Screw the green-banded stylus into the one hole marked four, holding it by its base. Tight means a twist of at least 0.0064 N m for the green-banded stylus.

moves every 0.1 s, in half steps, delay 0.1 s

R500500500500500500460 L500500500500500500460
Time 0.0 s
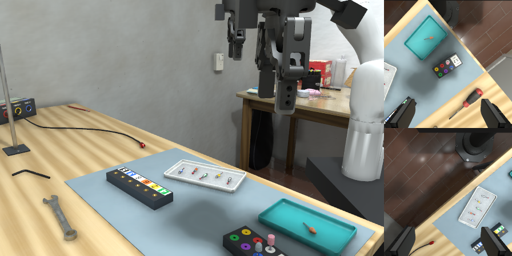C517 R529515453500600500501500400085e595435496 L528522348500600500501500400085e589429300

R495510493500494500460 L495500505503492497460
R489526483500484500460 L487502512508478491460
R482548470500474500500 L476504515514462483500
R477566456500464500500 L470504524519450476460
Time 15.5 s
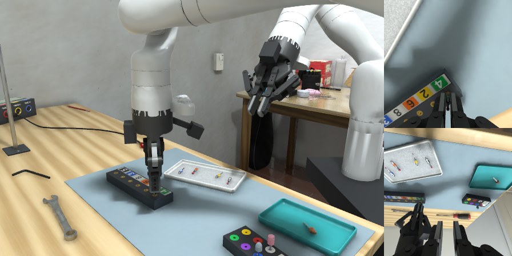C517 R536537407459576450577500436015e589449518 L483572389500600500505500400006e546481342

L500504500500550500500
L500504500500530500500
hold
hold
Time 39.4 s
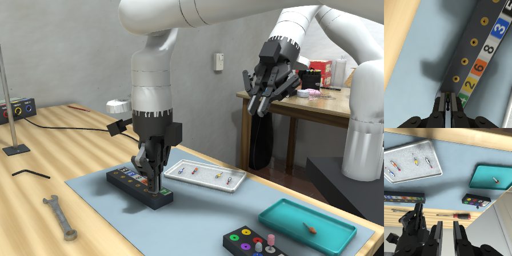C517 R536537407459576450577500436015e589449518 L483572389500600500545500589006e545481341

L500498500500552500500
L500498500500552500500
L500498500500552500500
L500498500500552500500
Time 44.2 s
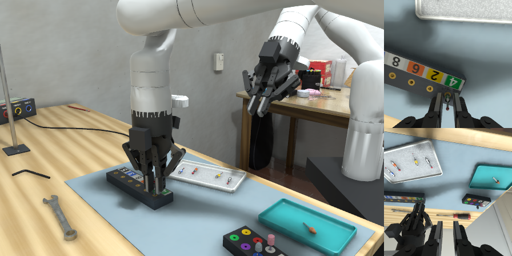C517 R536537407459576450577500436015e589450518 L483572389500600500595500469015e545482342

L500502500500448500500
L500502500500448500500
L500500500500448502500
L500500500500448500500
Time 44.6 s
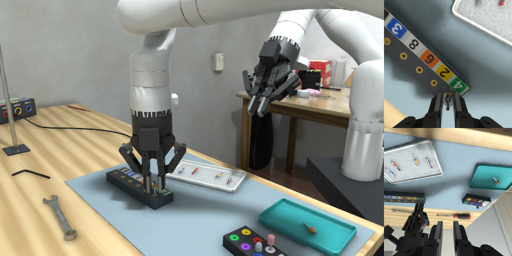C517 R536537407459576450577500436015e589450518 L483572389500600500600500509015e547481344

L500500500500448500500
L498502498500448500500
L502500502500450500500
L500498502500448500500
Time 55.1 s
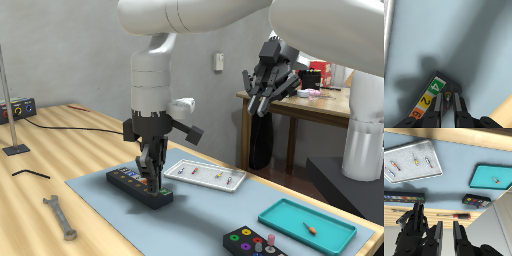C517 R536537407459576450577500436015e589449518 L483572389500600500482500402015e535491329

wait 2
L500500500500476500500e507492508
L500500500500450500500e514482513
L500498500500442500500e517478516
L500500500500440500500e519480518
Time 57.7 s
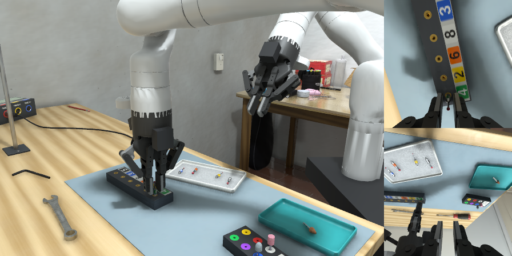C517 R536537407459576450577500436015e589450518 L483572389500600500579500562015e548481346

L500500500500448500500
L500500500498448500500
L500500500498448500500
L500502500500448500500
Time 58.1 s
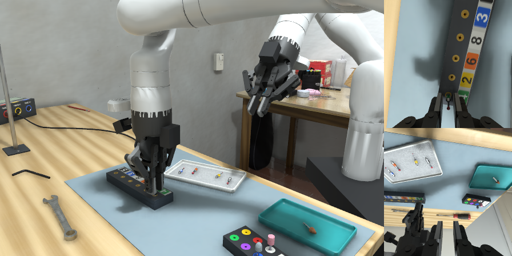C517 R536537407459576450577500436015e589450518 L483572389500600500548500588015e549482347

L500502498500448502500
L500498500500448500500
L502498502500448500500
L498502498500448500500
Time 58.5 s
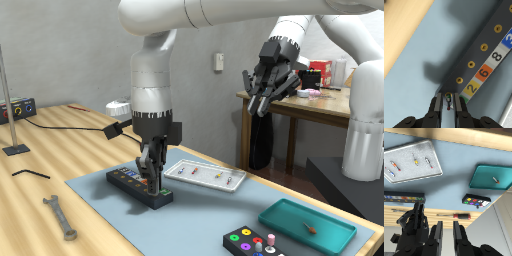C517 R536537407459576450577500436015e589450518 L483572389500600500509500600015e550482348

L500502500500448500500
L500498500500448500500
L502500500500450500500
L500500500500448500500
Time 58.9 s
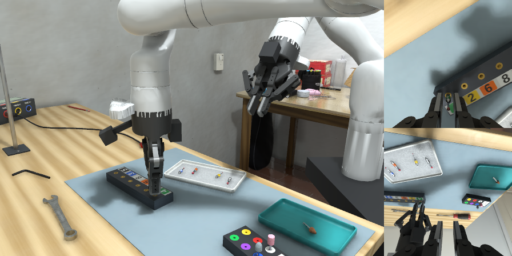C517 R536537407459576450577500436015e589450518 L483572389500600500469500595015e551482349

L500500502500448500500
L500500500500448500500
L502502500500448500500
L500500500500448500500
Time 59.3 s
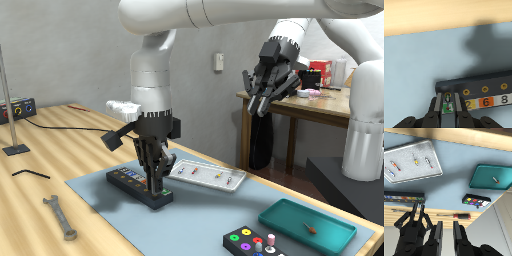C517 R536537407459576450577500436015e589450518 L483572389500600500434500575015e551482351

L500498500500448500500
L498500498498448500500
L500502500498448500500
L500502502500448500500
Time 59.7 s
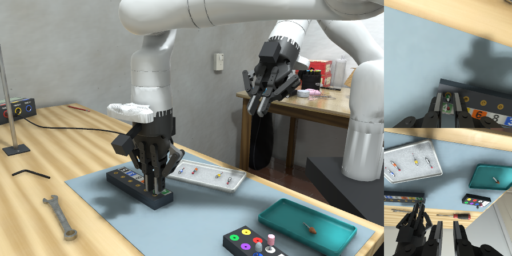C517 R536537407459576450577500436015e589450518 L483572388500600500409500542015e552483352

L500500500502448500500e507506514
L500500498500448500500e512510521
L502500500500446500500e512514523
L500500500500444500500e513518525
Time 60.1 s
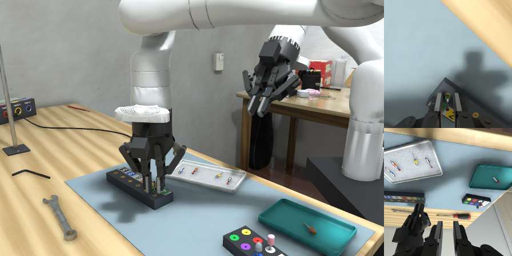C517 R536537407459576450577500436015e589450518 L483572389500600500400500503015e554485356

L500500500500442500500e511520525
L500502500500444500500e509522524
L500502500500444500500e510524522
L498500500500444500500e508524520
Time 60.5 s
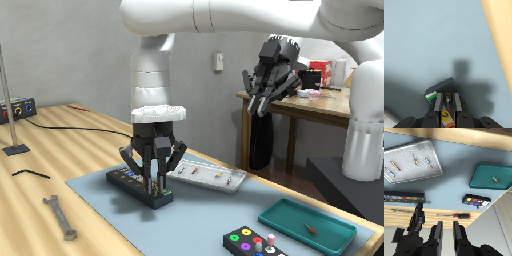C517 R536537407459576450577500436015e589450518 L483572389500600500409500459015e557489361

L502502500500444500500e506526520
L502500502500450500500e505522517
L500498500500472500500e502512509
hold
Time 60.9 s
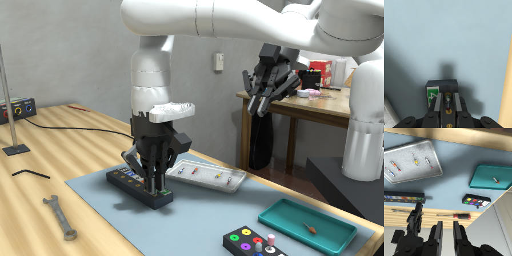C517 R536537407459576450577500436015e589450518 L483572389500600500431499427015e558493365

hold
L498500500500502500485
hold
hold
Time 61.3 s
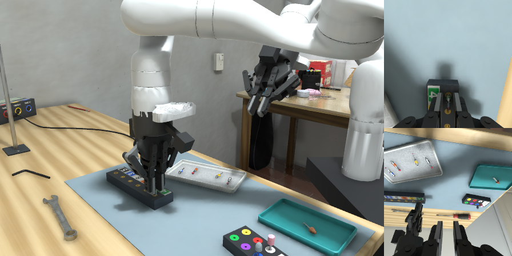C517 R536537407459576450577500436015e589450518 L483572389500600500431500427015e558494364

hold
hold
hold
hold
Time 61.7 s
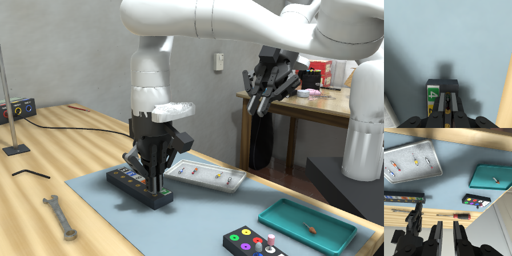C517 R536537407459576450577500436015e589450518 L483572389500600500431500427006e558494365

hold
L500500498500506500500
L500500498500528500500e498486491
L500500498500548500500e494476482
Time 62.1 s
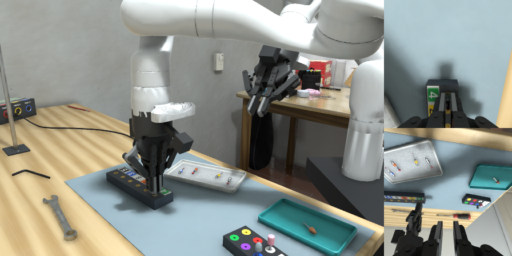C517 R536537407459576450577500436015e589450518 L483572389500600500425499434006e558492364

L500500498500556498500e490476478
L500500498500558500500e490478478
L500500498500558500500e490476478
L500500498500558500500e487478475
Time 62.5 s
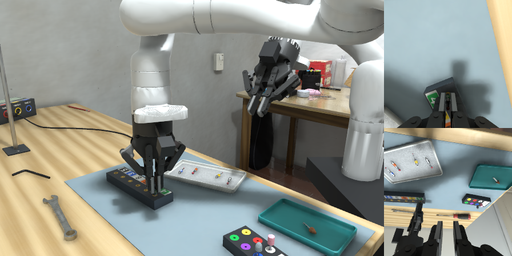C517 R536537407459576450577500436015e589450518 L483572389500600500404500473006e556487359

L500500498500558500500e485482472
L500500498500560500500e485482472
L500500498500560500500e483486472
L500500498500560498500e482488470
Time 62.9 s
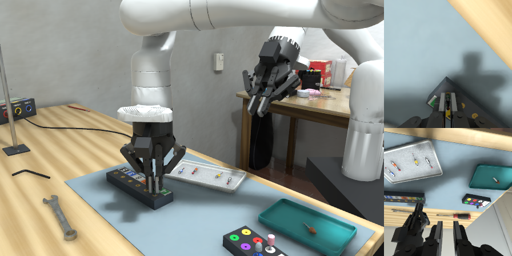C517 R536537407459576450577500436015e589450518 L483572389500600500402500519006e553483353

L500500498500560498500e482490470
L500500498500556500500e483490472
L500500500500552500500e483492472
L500500500500552498500e485496476
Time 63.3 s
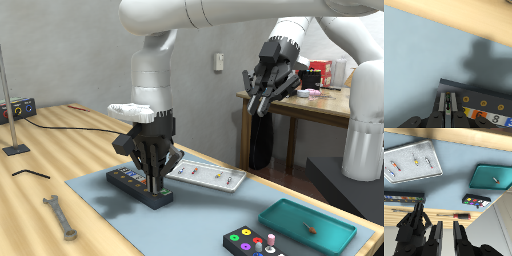C517 R536537407459576450577500436015e589450518 L483572389500600499419500559006e549482347

L500500500502552498500e489498483
L500500500502552500500e494496489
L500500500500552500500
L500500500500552500500
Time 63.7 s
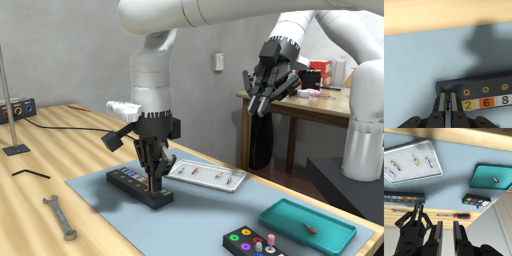C517 R536537407459576450577500436015e589450518 L483572389500600500450500586006e547482345

L500500500500552500500
L500500500500552500500
L500500500500552500500
L500500500500552500500
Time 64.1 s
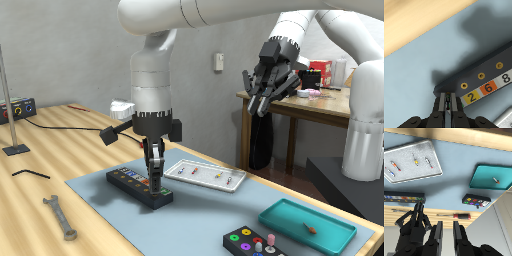C517 R536537407459576450577500436015e589450518 L483572389500600500488500599006e546482344

L500500500500552500500
L500500500500552500500
L500500500500552500500
L500500500500552500500
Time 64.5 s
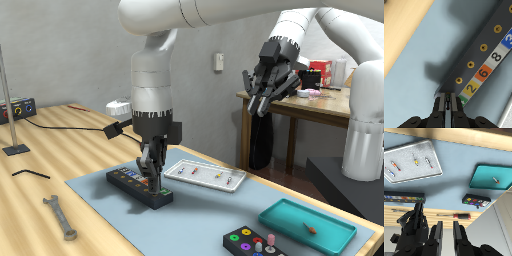C517 R536537407459576450577500436015e589450518 L483572389500600499529501596006e546482342

L500500500500552500500
L500500500500552500500
L500500500500552498500
L500500500500552498500
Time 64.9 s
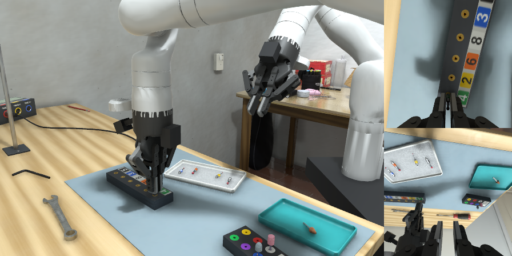C517 R536537407459576450577500436015e589450518 L483572389500600499564500577006e545482341

L500500500502552500500
L500500500502552500500
L500500500500552500500
L500500500500552500500
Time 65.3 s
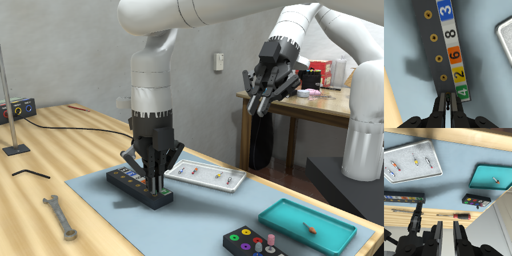C517 R536537407459576450577500436015e589450518 L483572389500600500589500545006e544482340

L500500500500552500500
L500500500500552500500
L500500500500552500500
L500500500500552498500
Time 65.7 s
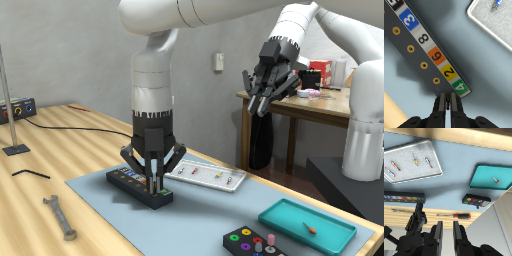C517 R536537407459576450577500436015e589450518 L483572389499600500600501506006e543482339

L500500500500552498500
L500500500500552500500
L500500500500552500500
L500500500500552500500
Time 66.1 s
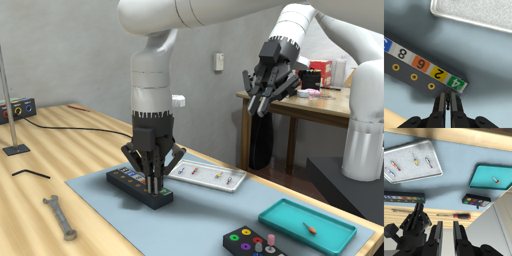C517 R536537407459576450577500436015e589450518 L483572389500600500594500465006e542483338

L500500500500552500500
L500500500500552500500
L500500500500552500500
L500500500500552500500
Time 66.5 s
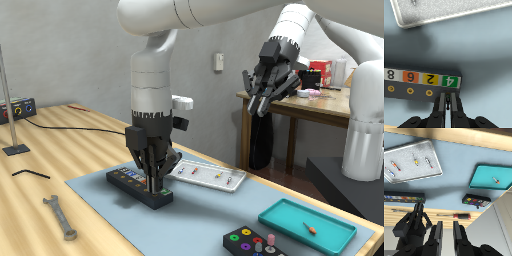C517 R536537407459576450577500436015e589450518 L483572389500600500572500431006e542483336

L500500500500552500500
L500500500500552500500
L500500500498552500500e488512489
L500500500498552500500e483518484
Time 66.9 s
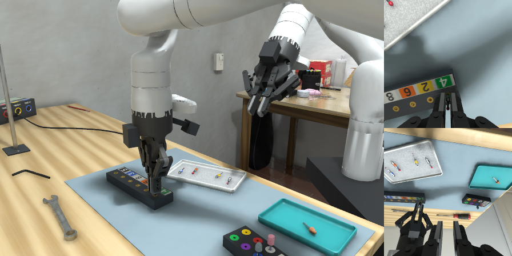C517 R536537407459576450577500436015e589450518 L483572389499600500539500408006e540484335

L500500500500552498500e481518482
L500500500500554498500e482520480
L500500500500558500500e481520482
L500500500500556500510e485520485
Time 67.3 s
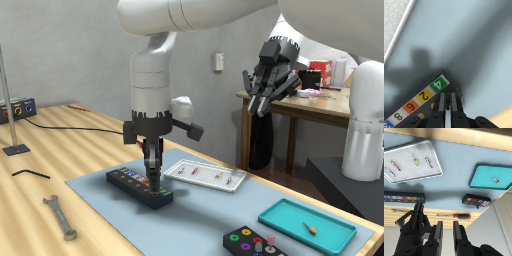C517 R536537407459576450577500436015e589450518 L483572389500600500497500400006e536488331

L500500500500534498509e490514490
L500500500500512500500e497506497
L500500500500502500500
hold
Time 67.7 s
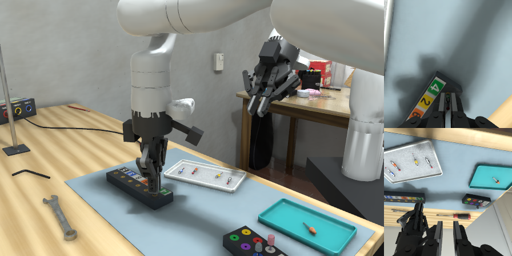C517 R536537407459576450577500436015e589450518 L483572389500600500481500402010e535490330

hold
hold
hold
hold
L500500500500474500500e507490508
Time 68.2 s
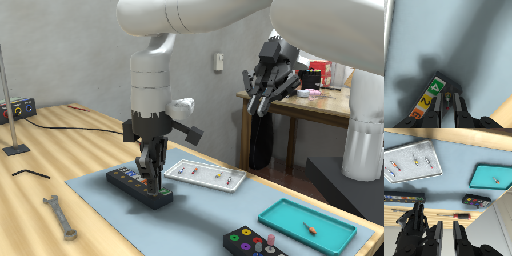C517 R536537407459576450577500436015e589450518 L483572389500600500481500402015e535490330

L500500500500450500500e514480513
L502498502500442500500e517478518
L502500500500440500500e519480518
L498498500500440500500e519480518
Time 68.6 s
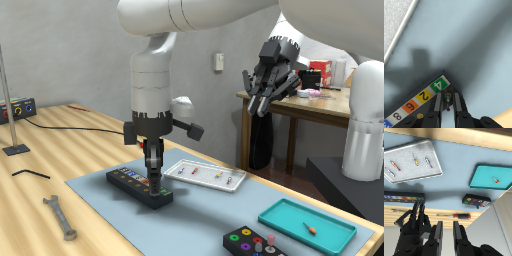C517 R536537407459576450577500436015e589450518 L483572389500600500523500403015e538486333

L498498500500440500500e518482520
L500500500500442500500e520484523
L500500500500440500500e521486525
L500500500500438500500e521488525
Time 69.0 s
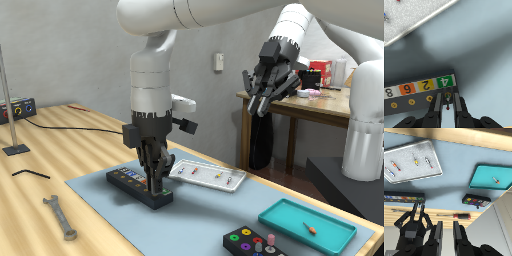C517 R536537407459576450577500436015e589450518 L483572389500600500565500424015e543483338

L502500500500440500500e521490525
L500498500500442500500e519492525
L500500500500444500500e514496519
L500500500500448500500
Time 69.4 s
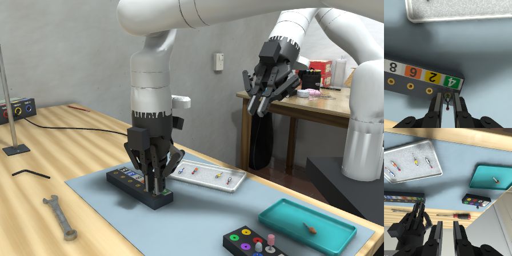C517 R536537407459576450577500436015e589450518 L483572389500600500592500461015e546482343

L500500500500448500500
L500500500500448500500
L500500500500448502500
L500500500500448500500
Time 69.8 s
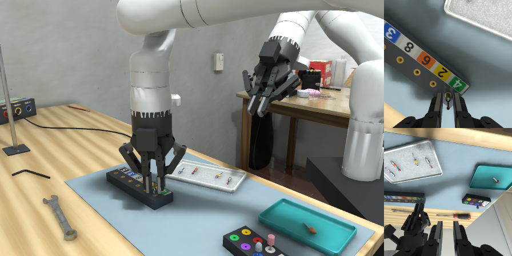C517 R536537407459576450577500436015e589450518 L483572389500600500600500500015e548481345

L500500500500448500500
L498502498500448500500
L502502502500448500500
L500498502500448500500
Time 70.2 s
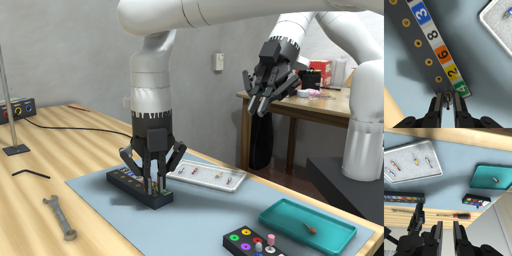C517 R536537407459576450577500436015e589450518 L483572389500600500592500540015e548481346

L500500500500448500500
L500502498500448500500
L500500500500448500500
L500498502500448500500
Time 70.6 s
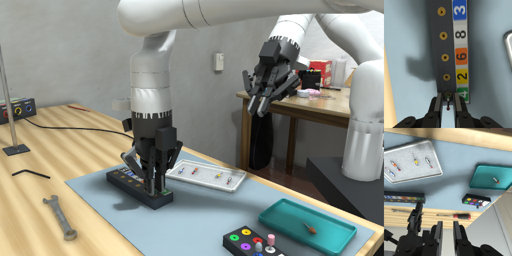C517 R536537407459576450577500436015e589450518 L483572389500600500568500573015e549481347

L500500500500448500500
L500502500500448500500
L500500500498450500500
L500498500500450500500
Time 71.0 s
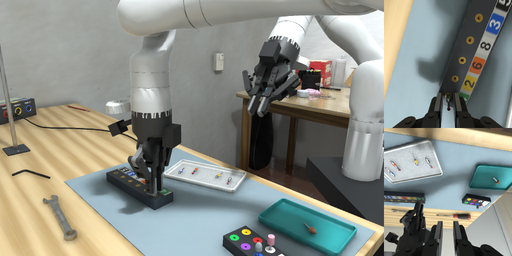C517 R536537407459576450577500436015e589450518 L483572389500600500534500594015e549482348

L500502500500448500500
L498500498500446500500
L502500502500448500500
L500500500500448500500
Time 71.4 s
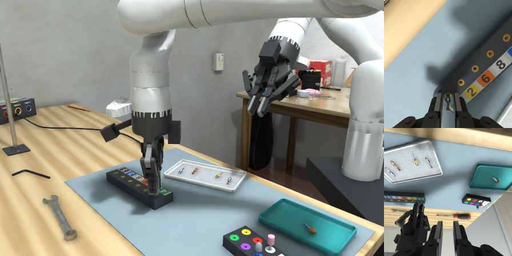C517 R536537407459576450577500436015e589450518 L483572389500600500494500600015e550482349

L500500500500448500500
L500500498498448500500
L502500500500448500500
L500500502500448500500
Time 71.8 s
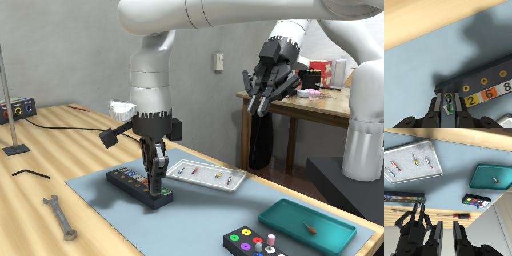C517 R536537407459576450577500436015e589450518 L483572389500600500455500589015e551482350

L498500500500448500500
L500502500500448500500
L500502500500448500500
L500498500500448500500
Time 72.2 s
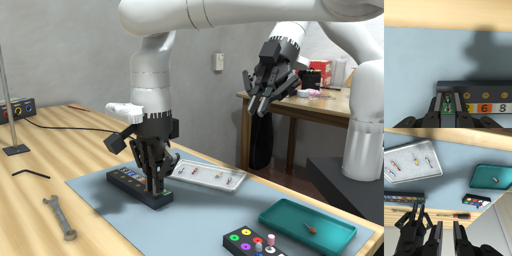C517 R536537407459576450577500436015e589450518 L483572389500600500423500564015e552482352

L500500498498448500500e507506514
L502500500498448500500e512512521
L502502502500444500500e513514525
L498500500500440500500e513516525
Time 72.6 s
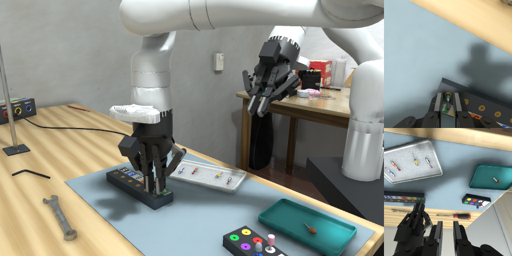C517 R536537407459576450577500436015e589450518 L483572389500600500404500527015e554484356

L500500498500440500500e513520527
L500500500500442500500e511522525
L500500500500444500500e510522522
L498502500500444500500e508524520
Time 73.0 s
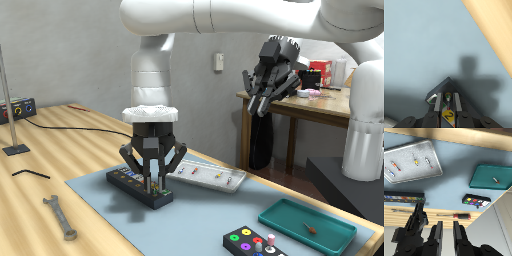C517 R536537407459576450577500436015e589450518 L483572388500600500402500481015e557489361

L502502500500446500500e508526520
L500502500500448500500e506526518
L500500500500448500500e503520513
L500502500500448500500e500514508
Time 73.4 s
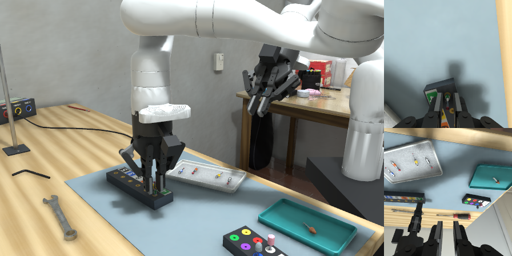C517 R536537407459576450577500436015e589450518 L483572389500600500418500443015e558494365

L500500500500456500500e500506502
L500498500500476500500e498502500
L500500500
hold
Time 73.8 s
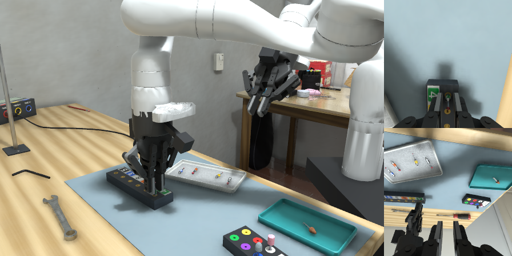C517 R536537407459576450577500436015e589450518 L483572389500600500432500427015e558495365

L500502500500500500485
L500500500
hold
hold
hold
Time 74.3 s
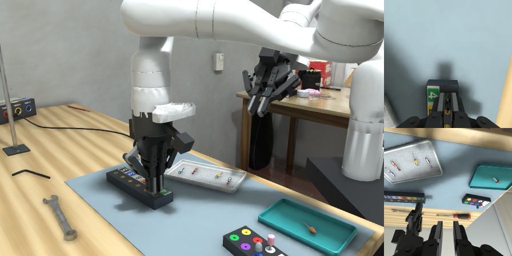C517 R536537407459576450577500436015e589450518 L483572389500600500432500427006e558495365

hold
L500500500500508500500
L500500500500530500500e496486491
L500500500500548500500e494476482
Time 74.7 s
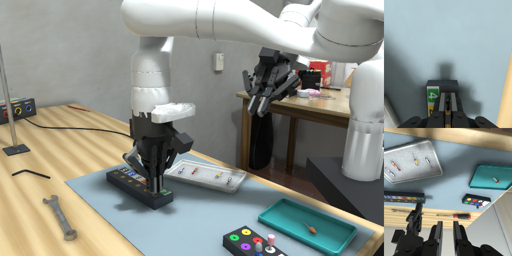C517 R536537407459576450577500436015e589450518 L483572389500600499424499434006e558493365

L500500500500554500500e492474480
L500500500502556500500e492476480
L500500500502558500500e490476478
L500500500500558500500e487478475
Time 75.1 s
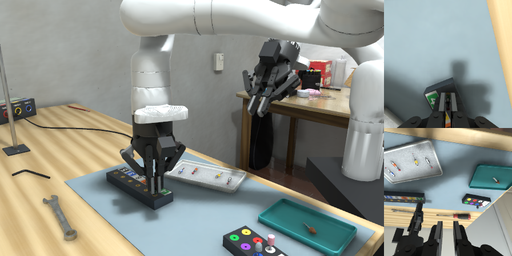C517 R536537407459576450577500436015e589450518 L483572389500600500404500473006e556488360

L500500500500560500500e485480472
L500500500500560500500e485480472
L500500500500560500500e485482472
L500500500500560500500e483486472
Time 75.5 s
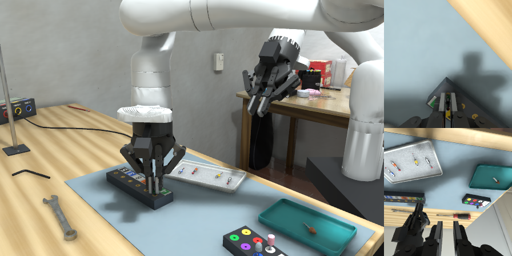C517 R536537407459576450577500436015e589450518 L483572389500600499402500519006e553484354

L500500500502560498500e482486470
L500500500502560498500e482490470
L500500500500562500500e482492470
L500500500500560500500e482494470
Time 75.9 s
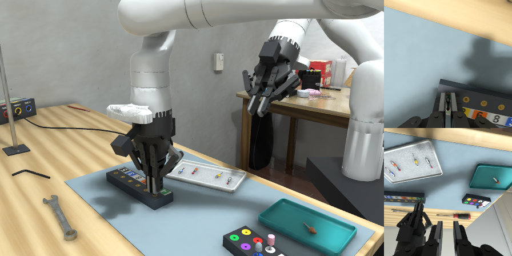C517 R536537407459576450577500436015e589450518 L483572389500600499422500562005e549482348

L500500500502556500500e485496476
L500500500502554498500
L500500500500552500500
L500500500500552500500
